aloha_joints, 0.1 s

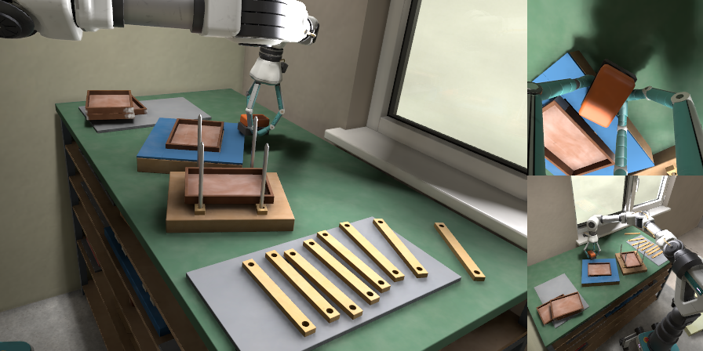R joints 50 90 -57 69 -80 79 -42, 426 -660 856, 5 11 -99, -94 -32 -8, 37, tips 0 -40 198, 6 17 194, -5 17 194. Torso joints 323. Base. Camera -722 -491 1290, 88 -16 -44, -14 -99 8
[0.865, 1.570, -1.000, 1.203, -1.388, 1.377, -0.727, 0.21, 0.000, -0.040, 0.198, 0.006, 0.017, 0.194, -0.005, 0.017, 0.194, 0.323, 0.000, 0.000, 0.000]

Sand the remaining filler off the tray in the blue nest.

[0.866, 1.570, -0.997, 1.198, -1.391, 1.380, -0.726, 0.13, 0.000, -0.005, 0.190, -0.005, -0.003, 0.187, 0.005, -0.003, 0.186, 0.323, 0.000, 0.000, -0.001]
